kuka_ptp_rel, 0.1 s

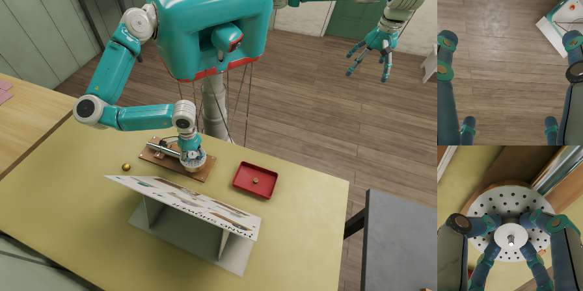R joints 37 54 -48 120 63 -96 -63, 364 -256 76, 0 0 -100, -59 81 0, 33, tips 0 -22 122, 23 0 123, 0 25 123, -24 0 123. L joints 75 70 -51 95 -83 106 -47, 466 348 326, -1 0 -100, 0 -100 0, 126, tips 0 73 123, 73 0 123, 0 -73 123, -73 0 123. Torso joints 541. Base. Camera 846 -366 792, -54 24 -81, 44 90 -2

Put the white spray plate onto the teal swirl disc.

R: PTP_REL {A1 0.79, A2 0.41, A3 0.77, A4 0.74, A5 1.33, A6 -0.99, A7 0.50}
R: GRIP(33.9)
R: SET_thumb({thumb_x 0.0, thumb_y 2.3, thumb_z -0.9})
R: SET_index({index_x -2.2, index_y 0.0, index_z -1.0})
R: SET_middle({middle_x 0.0, middle_y -3.1, middle_z 0.1})
R: SET_ring({ring_x 2.2, ring_y 0.0, ring_z -1.0})
